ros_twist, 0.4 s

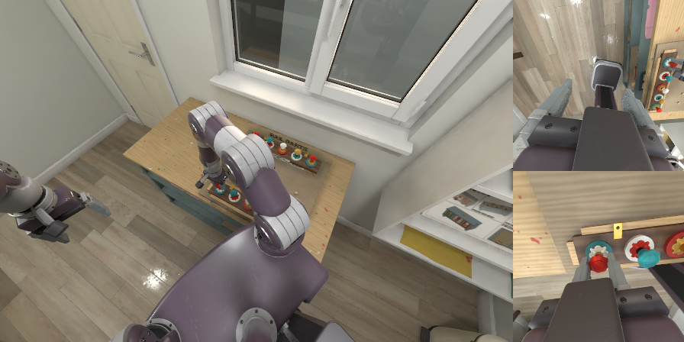R 446 -218 86, 0 0 -100, -93 -37 0, 34. L 415 177 412, 0 0 -100, 0 -100 0, 94. Base. Head -43 57. Camera -6 -48 914, 40 -37 -84, -68 -73 0

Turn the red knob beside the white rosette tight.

right_twist: {linear: {x: 0.000, y: 0.001, z: 0.000}, angular: {x: 0.00, y: 0.00, z: -1.00}}
right_gripper: {position: 0.028}
left_twist: {linear: {x: 0.000, y: 0.000, z: 0.000}, angular: {x: 0.00, y: 0.00, z: 0.00}}
left_gripper: {position: 0.094}
cmd_vel: {linear: {x: 0.000, y: 0.000}, angular: {z: 0.000}}
head: {pan: 0.00, tilt: 0.00}
